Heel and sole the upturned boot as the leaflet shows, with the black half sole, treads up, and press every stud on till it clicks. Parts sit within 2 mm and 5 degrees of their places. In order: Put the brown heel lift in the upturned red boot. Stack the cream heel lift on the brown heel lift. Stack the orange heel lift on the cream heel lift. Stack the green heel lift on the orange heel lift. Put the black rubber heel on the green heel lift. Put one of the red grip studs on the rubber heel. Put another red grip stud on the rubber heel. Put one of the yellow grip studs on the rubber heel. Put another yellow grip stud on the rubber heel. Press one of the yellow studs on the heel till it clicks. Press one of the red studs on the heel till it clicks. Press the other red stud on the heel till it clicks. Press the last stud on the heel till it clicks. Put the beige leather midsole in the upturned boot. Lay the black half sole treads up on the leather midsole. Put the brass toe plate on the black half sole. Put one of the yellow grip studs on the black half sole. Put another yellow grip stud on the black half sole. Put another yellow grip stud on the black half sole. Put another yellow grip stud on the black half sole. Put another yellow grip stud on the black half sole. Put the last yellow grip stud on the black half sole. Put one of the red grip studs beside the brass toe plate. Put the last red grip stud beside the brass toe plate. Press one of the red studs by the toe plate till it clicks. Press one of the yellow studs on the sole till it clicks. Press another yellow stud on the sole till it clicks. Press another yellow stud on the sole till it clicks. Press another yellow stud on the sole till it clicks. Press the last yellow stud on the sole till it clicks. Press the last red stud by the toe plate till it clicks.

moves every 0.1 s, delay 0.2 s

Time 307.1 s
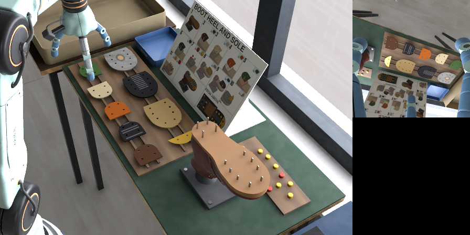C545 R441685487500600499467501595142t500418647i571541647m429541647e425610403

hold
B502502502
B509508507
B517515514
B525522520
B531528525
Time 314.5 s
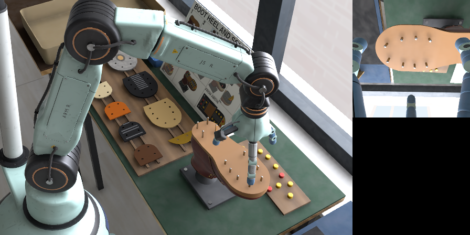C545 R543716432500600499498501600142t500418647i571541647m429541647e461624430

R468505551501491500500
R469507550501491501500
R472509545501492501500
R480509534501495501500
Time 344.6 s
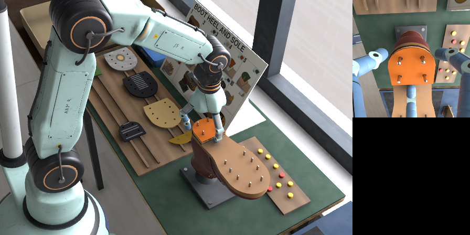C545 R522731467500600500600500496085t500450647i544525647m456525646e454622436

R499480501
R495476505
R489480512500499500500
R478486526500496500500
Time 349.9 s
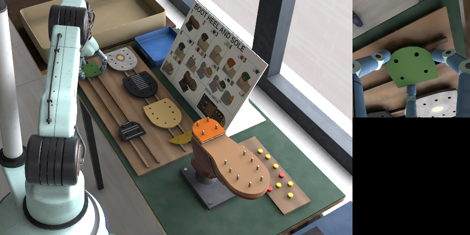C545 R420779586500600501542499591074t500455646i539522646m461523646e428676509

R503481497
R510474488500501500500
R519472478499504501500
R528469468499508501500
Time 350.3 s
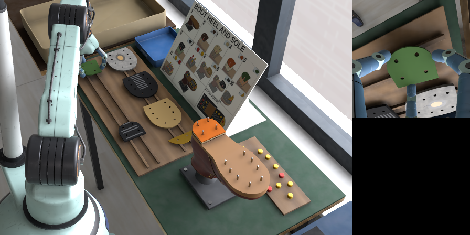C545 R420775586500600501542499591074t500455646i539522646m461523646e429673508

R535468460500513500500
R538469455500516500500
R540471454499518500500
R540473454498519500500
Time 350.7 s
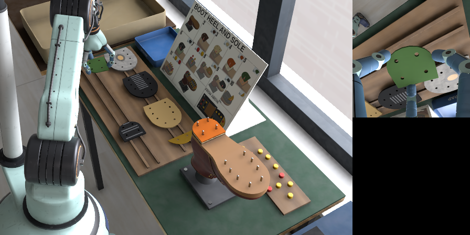C545 R431762573500600501552499585074t500455647i539522646m461523646e436655497

R540474454499520500500
R540474453499520500500m510492498
R540475453499519500500
R541477453499519500500
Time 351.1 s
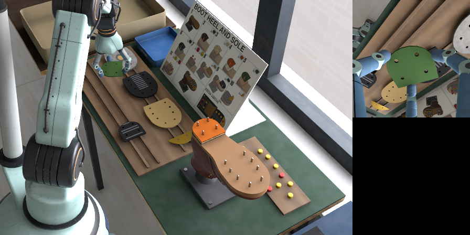C545 R449750553500600502574499568074t500455647i539522646m461523646e444639479

R541478453498519500500
R542477452498520500500
R542478452499520500500
R542480452499519499500
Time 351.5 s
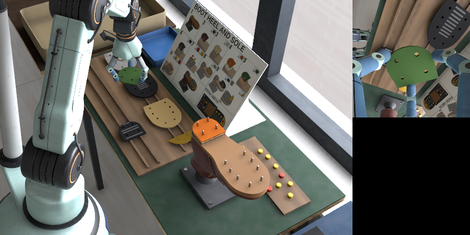C545 R466740533500600501590500544074t500455647i539522646m460522646e449629461

R543480452499519499500
R543481452499520500500
R543482451499520500500
R543483451499519499500
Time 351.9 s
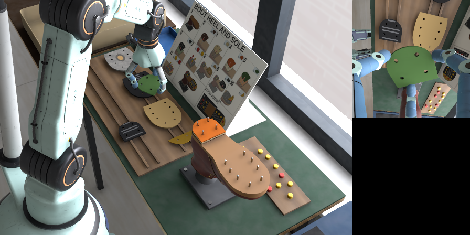C545 R484731512500600502599500517074t500455647i539522646m460522646e449623445

R543484451498519499500
R543487451498519500500
R543490452499517500500
R541495455499513499500
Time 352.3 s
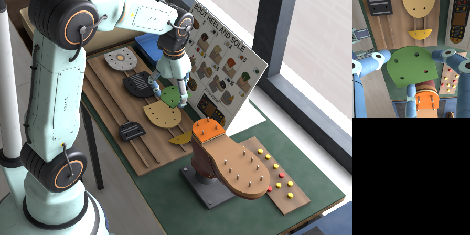C545 R502723491500600501599500488074t500455647i539522646m460522646e447620436

R536501460499509499500
R526508472499505499500
R515512484
R506509493
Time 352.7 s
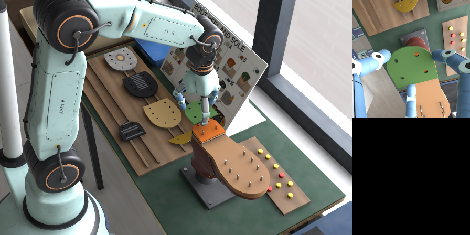C545 R519721471500600501595501468074t500455647i539522646m460522646e449621434

hold
hold
hold
R501502500499501500500i491493499m511493498
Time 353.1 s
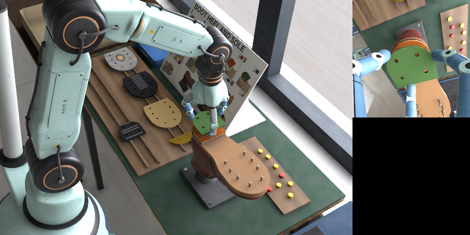C545 R522724467500600501594500467074t500455647i539522646m460522646e451621435

R501504500
R501505500499500500500
R500505500
R500506500
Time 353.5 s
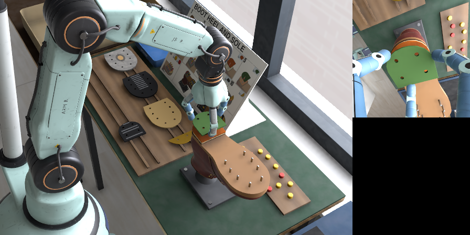C545 R523725467500600500594500466074t500455647i539522646m461522646e452622435

R500506500
hold
R500501500
hold
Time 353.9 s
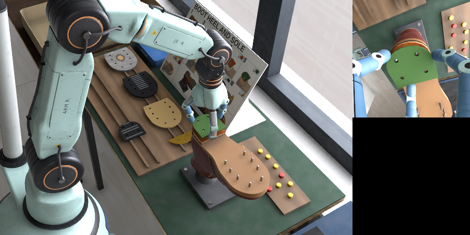C545 R523727467500600499594499467074t500455647i539522646m461523646e453622436

hold
R500505500
R500508500t500507499i493495499m508494499
R500506500t500502500i498498500m503498500
Rt500499500i501501500m499501500
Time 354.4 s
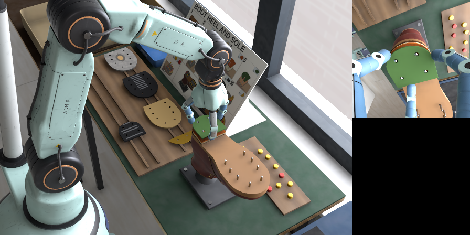C545 R523729467500600499594499467074t500455647i539522647m461522646e454622436

Rt500497500i503502500m497502500
Rt500495500i504503500m496503500
Rt500495500i505503500m495503500
Rt500497500i503502500m497501500
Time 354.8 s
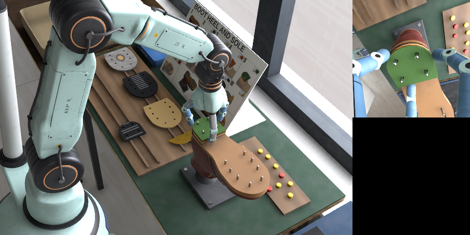C545 R523730467500600499594499467078t500453647i541523647m459524647e454622436

hold
R500498500t500498500i502501500m499501500
R500489500m499501500
R499480501i501501500
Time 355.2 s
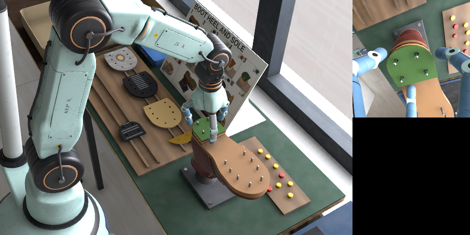C545 R523730467500600499594499467087t500449647i544525647m455525647e454622436

R494477505
R486479510500499501500
R473487519500497501500
R462498528500496500500
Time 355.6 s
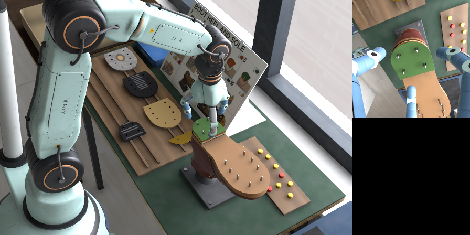C545 R522723468501600499594499466089t500447647i546526647m455526647e451621435

R454509534500495500500
R450518536501494500500
R450525536501493501500
R450530535501493501500
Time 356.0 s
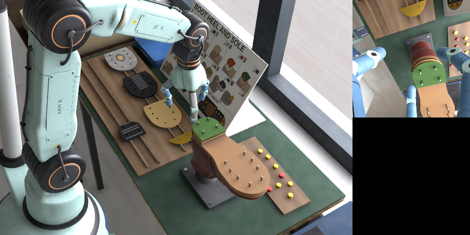C545 R509720477501600499596499471089t500447647i546526647m455526647e444619432

R452535534501493501500
R454539533501493501500
R458542530501494501500
R461546528501494501500
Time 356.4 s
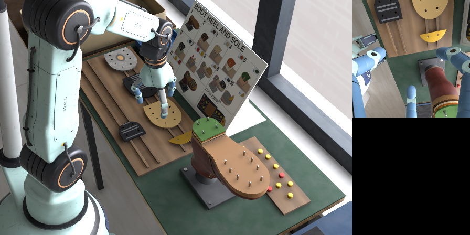C545 R485734494501600499598499482089t500447647i546526647m454526647e445620436

R466551524501494501500
R475550518501495501500
R485542511501496501500
R493530505
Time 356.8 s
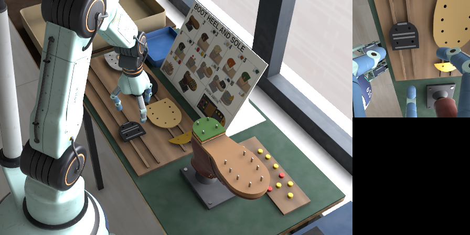C545 R469753506501600499600499491089t500447647i546526647m454526647e450625452

R497516501
hold
hold
hold
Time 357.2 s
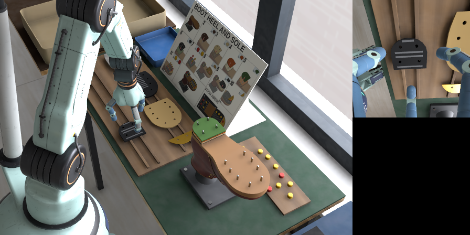C545 R464767509500600499600500494089t500447647i546526647m454526647e453631463

R499513499
R497525498
R498529499
R499524500501499500500
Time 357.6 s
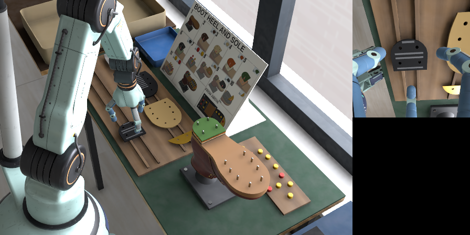C545 R464769509500600500600500494089t500447647i546526647m454526647e453632465

R500514500
hold
hold
Rt500505500i496498500m504498500
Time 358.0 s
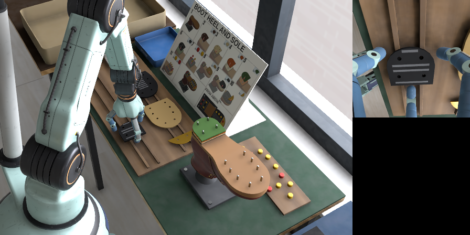C545 R464779509500600500600500495089t500447647i546526647m454526647e456637472

hold
Rt500505500i496498500m504498500
Rt500505500i496498500m504497500
Rt500505500i496498500m504497500
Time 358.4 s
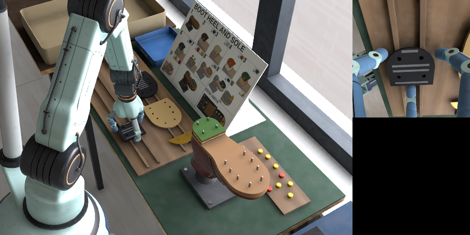C545 R464779509500600500600500495083t500451647i543525647m457525647e456637472

Rt500505498i496497499m504497499
Rt500502499i496497497m502499499
Rt500502500i498499500m502499500
Rt500505500i494497500m507496499
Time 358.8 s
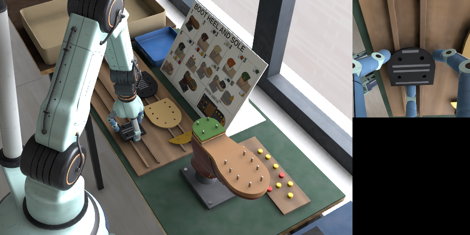C545 R463779509500600500600500495075t500455646i540523646m460523646e456637472

Rt500509499i490495499m512493498
Rt500510499i488493498m512493498
hold
hold
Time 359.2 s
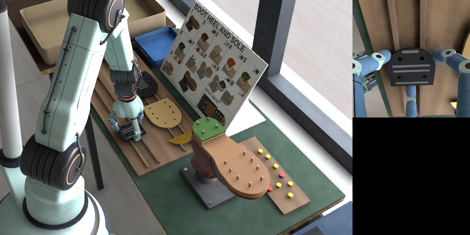C545 R464779509500600500600500495073t500456646i539522646m461522646e456637472

R500489500
R500476500
R502460498
R506449495
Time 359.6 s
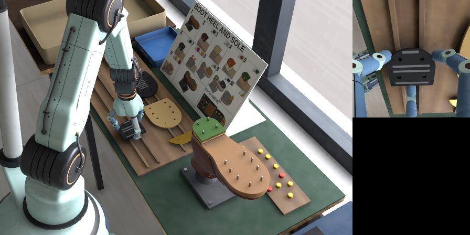C545 R464775509500600500600500496072t500456647i538522646m461522646e455636471

R513442491
R521441486
R528443481
R534449477
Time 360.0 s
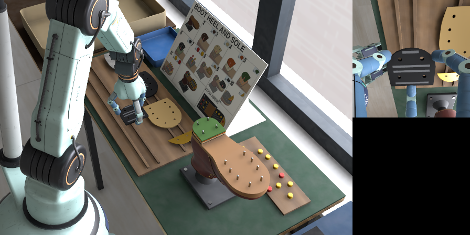C545 R467753506500600501600500495072t500456647i538522646m461522646e450626454

R540454472
R544460469
R547467468
R550473466
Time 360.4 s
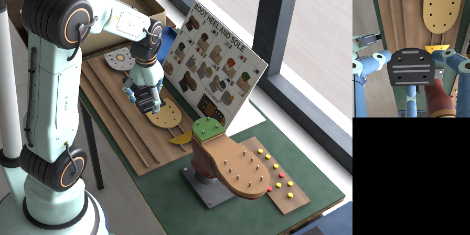C545 R483732495500600501600500495072t500456647i538522646m461522646e444620435

R553480464
R554487463498499499500
R552495464
R547502467
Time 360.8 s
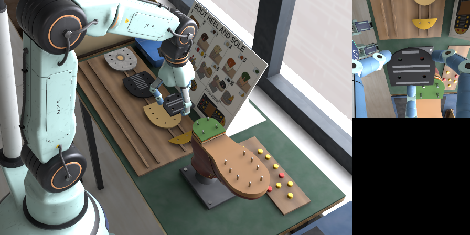C545 R504721480499600501600501496072t500456647i538522646m461522646e442619431

R534510476
R520514486
R509510494
hold
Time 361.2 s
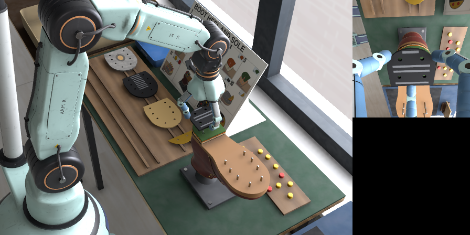C545 R521723468499600501600501496072t500456647i538522646m461522646e450621434

hold
hold
R500502500
R500504499
